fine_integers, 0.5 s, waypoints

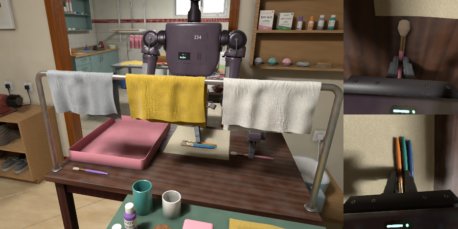R 404 90 22, 37 21 -91, 93 -2 37, 18. L 472 319 14, 0 0 -100, -100 5 0, 10. Base. Camera 1380 200 510, -91 -22 -35, -24 97 0
40424,9004,2230,20632,21111,6289,1839,47170,31925,1406,-21617,22795,22,1036,0,0,0

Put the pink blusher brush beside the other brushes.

40962,6261,7378,20412,20870,6185,2139,47172,31917,1412,-21623,22796,14,831,0,0,0
